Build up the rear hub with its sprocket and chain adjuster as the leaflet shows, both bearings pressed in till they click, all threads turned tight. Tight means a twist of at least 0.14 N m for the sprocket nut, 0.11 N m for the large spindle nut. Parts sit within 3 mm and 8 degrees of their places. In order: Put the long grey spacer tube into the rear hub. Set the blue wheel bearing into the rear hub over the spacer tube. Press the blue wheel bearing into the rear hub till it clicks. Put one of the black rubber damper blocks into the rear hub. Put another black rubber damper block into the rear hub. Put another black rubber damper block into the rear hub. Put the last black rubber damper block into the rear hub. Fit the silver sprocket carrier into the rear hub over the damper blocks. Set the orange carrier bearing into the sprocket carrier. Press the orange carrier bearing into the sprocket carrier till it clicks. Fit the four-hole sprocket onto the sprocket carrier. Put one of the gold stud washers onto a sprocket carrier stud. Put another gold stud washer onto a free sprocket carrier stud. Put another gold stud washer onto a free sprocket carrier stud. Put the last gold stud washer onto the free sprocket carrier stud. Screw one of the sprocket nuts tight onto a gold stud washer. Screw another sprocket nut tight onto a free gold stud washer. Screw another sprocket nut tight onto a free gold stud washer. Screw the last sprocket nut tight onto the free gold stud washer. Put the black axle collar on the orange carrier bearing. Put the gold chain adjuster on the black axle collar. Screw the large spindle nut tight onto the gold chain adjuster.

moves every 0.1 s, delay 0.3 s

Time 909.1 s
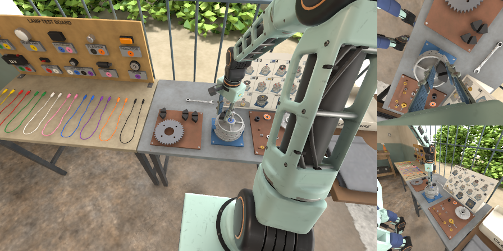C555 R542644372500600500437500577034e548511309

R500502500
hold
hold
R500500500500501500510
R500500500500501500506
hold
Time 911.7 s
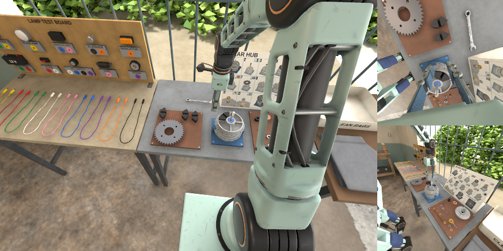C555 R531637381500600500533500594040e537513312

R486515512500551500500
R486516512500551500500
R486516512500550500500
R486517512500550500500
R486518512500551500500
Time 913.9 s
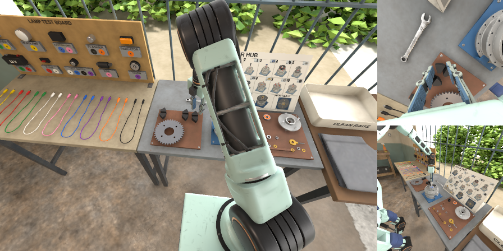C555 R514662396500600500570500429040e510535328

hold
R500500500500500500490
hold
hold
hold
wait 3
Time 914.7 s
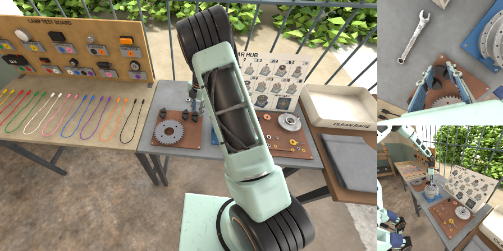C555 R514666396500600500570500429040e510537330

hold
hold
hold
R500489500500493500500e499494495
R501477499500485500500
R502468497500473500500
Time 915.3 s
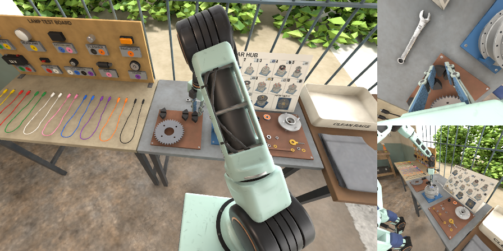C555 R514666396500600500570500429031e510537330

R505465494500461500500
R507464492500454500500
R509465489500451500500
R510468488500449500500
R511472486500449500500
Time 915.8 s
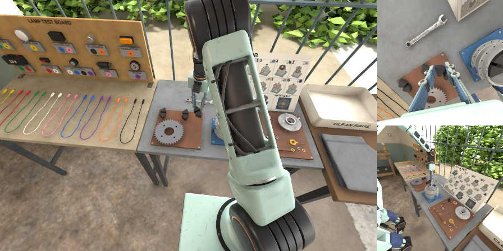C555 R516650393500600500598500478031e516526323

R512475485500448500500
R513477484500449500500
R514478483499449500500
R515480482499449500500
R515482482500449500500
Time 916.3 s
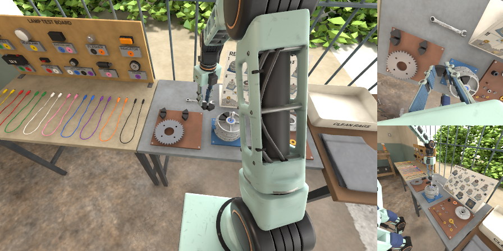C555 R522635386500600501574499567031e529514313

R516483480500448500500
R517485479500448500500
R518487478500449499500
R519488477500449499500e509489477
R520489475499449500500
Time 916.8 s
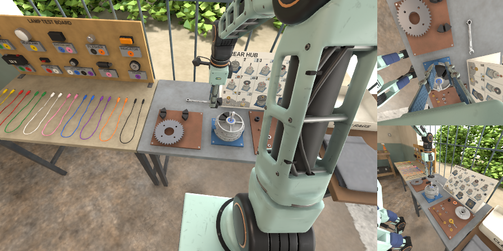C555 R531625375499600501488499599031e540506302

R522493473499448500500
R523498472500449500500
R521510474500452500500
R517523479499459499500
R510534488499475499500
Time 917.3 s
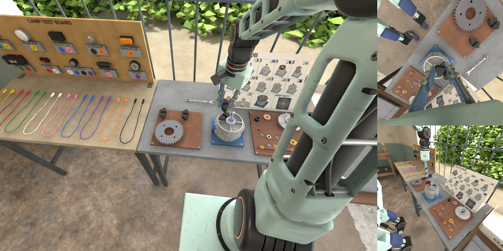C555 R542621362499600501412499548031e545500289

R503539496e514510522
R500533500e516511522
R500524500500500500500e513509516
R500512500e507505508
hold
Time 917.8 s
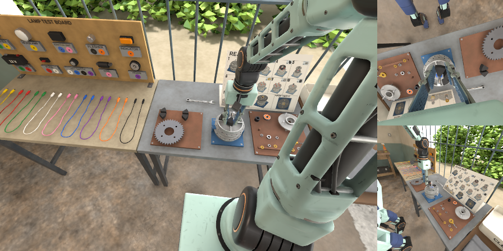C555 R547636355500600500401500510031e549502292

hold
hold
hold
hold
hold
R500501501
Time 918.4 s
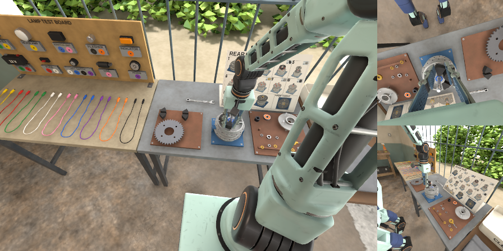C555 R547640356500600500400500510031e553505297

R499503502
R498504502500499500500e505502504
R499505501e506502504
R500505500e504503504
R499506500e503503503
R500506500e503502504
R500505500
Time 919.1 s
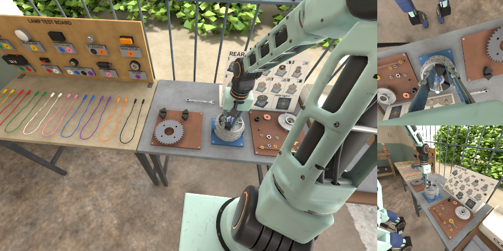C555 R546642356500600500400500509031e554506299

R500505500
R500505500
hold
hold
hold
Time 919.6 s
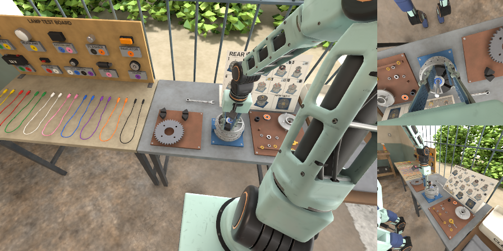C555 R546646356500600500400500509031e556507301

R500500500500500500506
hold
hold
hold
hold
hold
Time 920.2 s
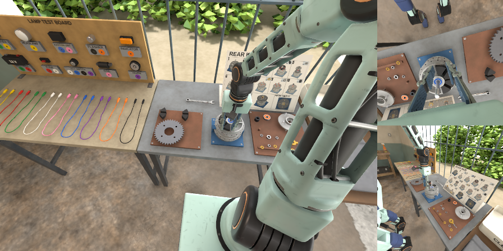C555 R546646356500600500400500509037e556507301

hold
hold
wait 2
R499488500500502500500
R497478502500507500505
R486479512500522500500
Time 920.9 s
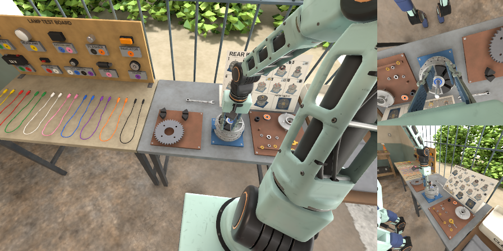C555 R546646356500600500400500509037e556507301

R475489523500537500500
R469499528500547500500
R470504527500551500500
R472506525500552500500
R473508524500552500500
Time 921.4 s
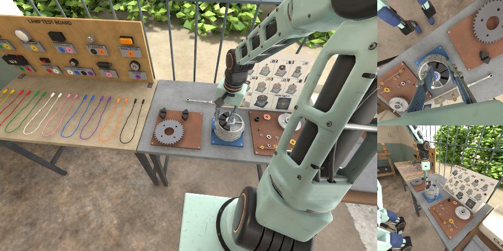C555 R539638363500600500412500547042e551506300

R475509523500552500500
R476510522501552500500
R476510521501552500500
R476510521500551500500
R476511521500552500500e470516514
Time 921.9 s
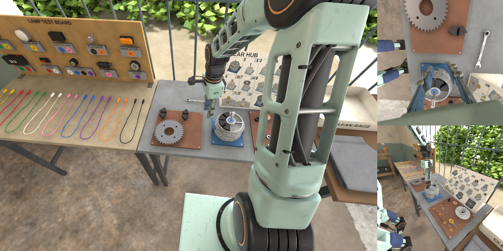C555 R523643377500600499499501600042e537513313

R476513522501552500500e468518513
R475514522501551500500
R474515523500551500500
R475517523500547500500
R477519521500542500500
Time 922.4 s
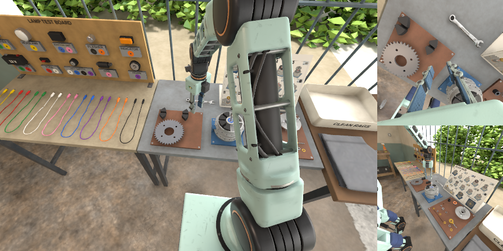C555 R511649388500600500576500565042e524521320

R482518516501532500500
R488515510501521500500
R495508505501511500500
hold
hold
